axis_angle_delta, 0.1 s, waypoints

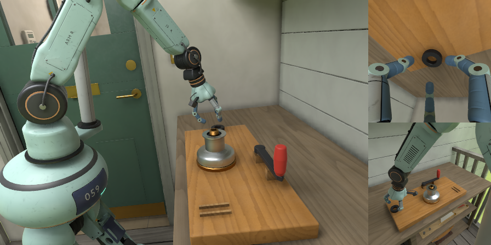R 370 377 108, 25 23 -94, -75 66 -4, 65, tips 0 -40 147, 35 20 147, -35 20 147. Camera 587 -465 414, -36 87 -34, 93 34 -11

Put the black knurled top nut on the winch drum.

position: -0.3 0.8 -0.8; rotation: 0.92 -0.30 0.25 0.8; gripper: 6.5; thumb: 0.0 0.0 0.0; index: 0.0 0.0 0.0; middle: 0.0 0.1 0.0
